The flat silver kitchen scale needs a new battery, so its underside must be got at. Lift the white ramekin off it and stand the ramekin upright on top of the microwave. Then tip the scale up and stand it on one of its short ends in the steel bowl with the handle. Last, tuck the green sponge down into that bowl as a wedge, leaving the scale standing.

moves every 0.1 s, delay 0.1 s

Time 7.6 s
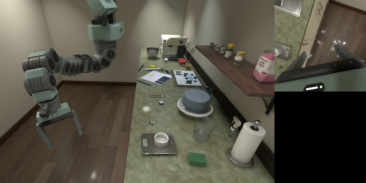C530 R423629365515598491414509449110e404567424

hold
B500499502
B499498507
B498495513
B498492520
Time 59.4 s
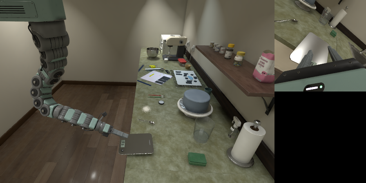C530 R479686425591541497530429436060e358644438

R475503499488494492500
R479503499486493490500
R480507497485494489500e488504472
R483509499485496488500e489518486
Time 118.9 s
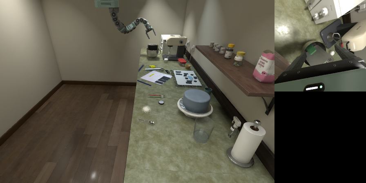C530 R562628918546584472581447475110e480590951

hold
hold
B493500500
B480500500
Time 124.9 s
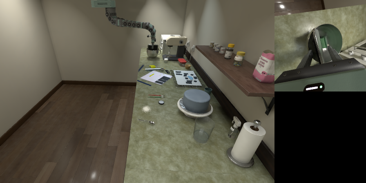C530 R559658874504592540508460591060e505573852

hold
R500499499500500500460
R500500499500500500460
R500500500500500500460
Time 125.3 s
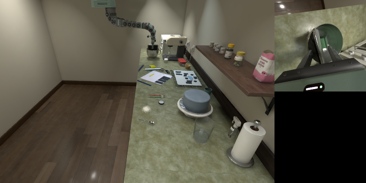C530 R560658874504592540508460591055e505573852

hold
R500499500500500500460
R500500500500500500460
hold
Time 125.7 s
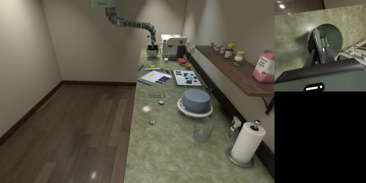C530 R560658874504592540508460591020e505573852

R500500500
hold
hold
hold
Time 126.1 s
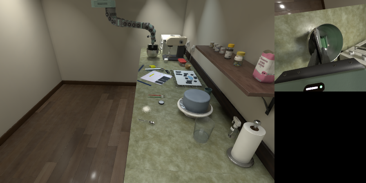C530 R559658874504592540508460591014e505573852

hold
hold
hold
R501499501
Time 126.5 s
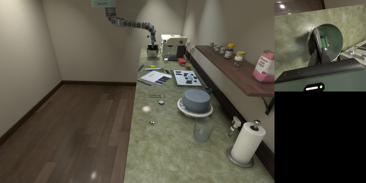C530 R559658874504592539508460591014e505573852

R501494505497500500500
R502489509493500500500
R502487511492499501500
R502486511491499501500
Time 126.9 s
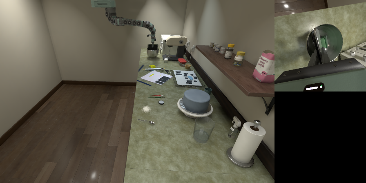C530 R560655877503596529508471595014e506564857

R502491513491499501500e506480524
R501492512491499501500e503492524
R501495513491499502500e502501522
R500495513490500501500e500500524
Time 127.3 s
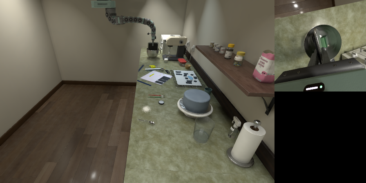C530 R560653882501599516507484598014e508559868

R503494513490500500500
R501498514491499501500
R503497513491499501500
R502497513490500501500e502506526
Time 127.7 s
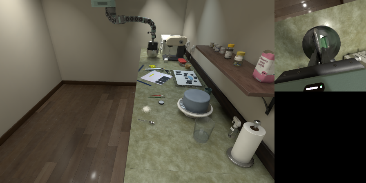C530 R561652887500600501507499600014e510556880

R501498513490500501500
R502500512492499500500
R502498504497499500500
R499498497502500500500
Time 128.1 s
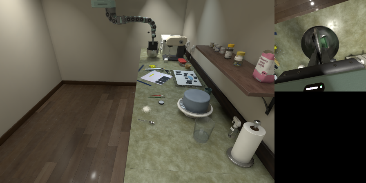C530 R561651892499600491506509599014e511558889

R500498495
hold
hold
hold
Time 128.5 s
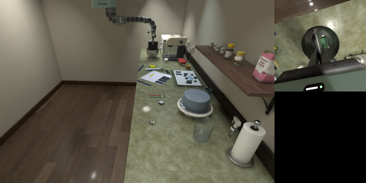C530 R561651891499600493506507600014e511558887

hold
hold
R501498500
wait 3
R501499501
R501500501
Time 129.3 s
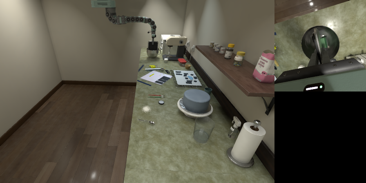C530 R561651891499600493506507600014e511558887

R500501500
R500501500
R500501500
R501501501
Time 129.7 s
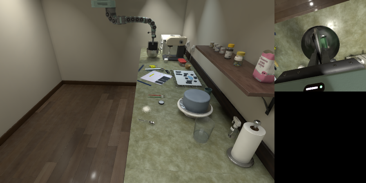C530 R561653891499600493506507600014e511559888

R501502500
R501501500
R500501500
R500501500
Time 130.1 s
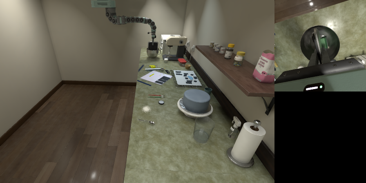C530 R561654891499600493506507600014e511560888

R501501500
R501501500
R501501500
R500498500
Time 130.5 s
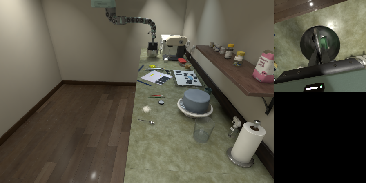C530 R561655891499600492506508600014e512561888

hold
hold
hold
R501499501
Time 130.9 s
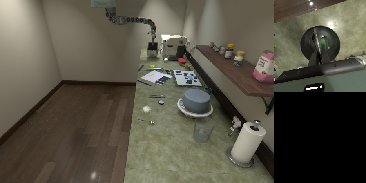C530 R561655891499600493506507600014e511560888

hold
hold
R501500500
R501502500500499500540
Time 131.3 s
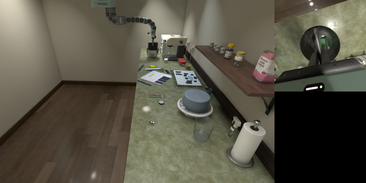C530 R561655891499600493506507600014e511561888

R501502500500499500540
R500502500500500499540
R500502500500500499540
R500501500500500500533
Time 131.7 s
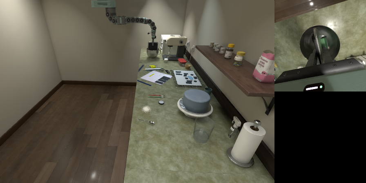C530 R561655891499600492506508600032e511561888

hold
R500500500
hold
R500498500
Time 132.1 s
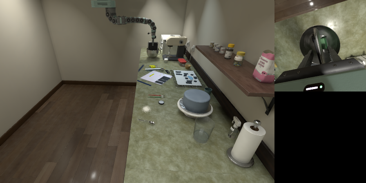C530 R562655891499600492506508600056e512561888

R500489501
R500478501
R500465502
R500458503
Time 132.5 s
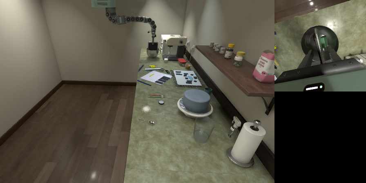C530 R562646892500600492506508600056e510555888

R500463503
R500473502
R499486501
R500495501
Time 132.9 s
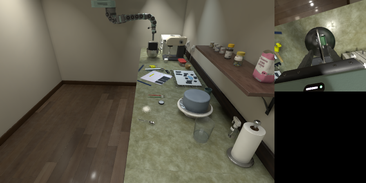C530 R562634892500600492505508600056e509548887

Re497519497
R500500500
hold
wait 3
Re496540502
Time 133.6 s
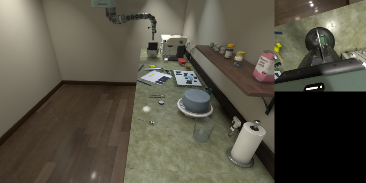C530 R562634893499600493506508600056e510548887

R500500500500500500540e496545503
R499500499500501497540e491539503
R501496498500501495540e488522503
R504490499499500491540e482513503
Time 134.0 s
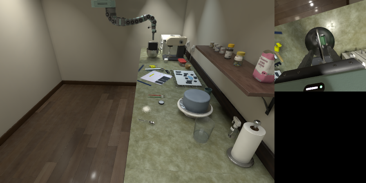C530 R562633893503600492506507600056e506562889

R504486500499500487540e475512503
R505484503499499486540e473515513
R503485502500499488537e478521525
R502487501500500490500e483523535
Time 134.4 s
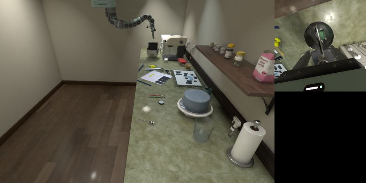C530 R564627893520598491506508600087e496568894

R498491499499500491500e484522541
R495489500499500489500e480519548
R492488499499501487500e476517551
R489488500498501485500e473513551
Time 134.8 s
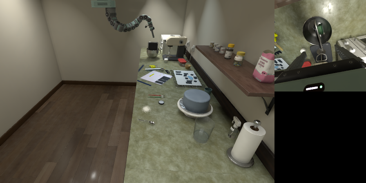C530 R563622893535593493507505600110e488577913

R486487500497501484500e469510550
R484488500497501485500
R486488500497501486500
R488491500497501489500
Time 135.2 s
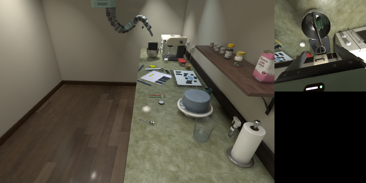C530 R557616893555583491509504599110e475579930

R492492500498501491500
R496495500
Re504517501
Re506517498
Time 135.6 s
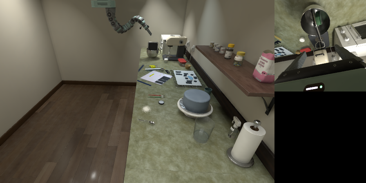C530 R554613893563577490510505599110e471580934

Re506517497
Re507516498
Re506516497
hold
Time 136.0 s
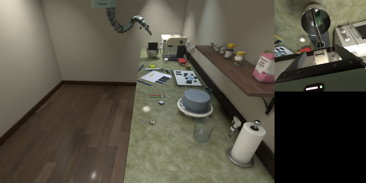C530 R554614893563577489510505599110e471580935

hold
hold
hold
hold
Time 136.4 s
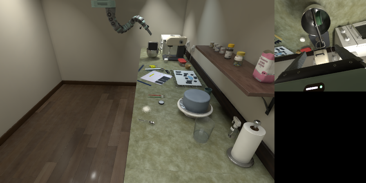C530 R554614893563577489510505599110e471580935

hold
hold
hold
hold
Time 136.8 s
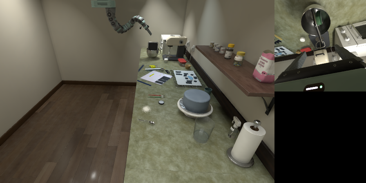C530 R554614893563577489510505599110e471580935

done
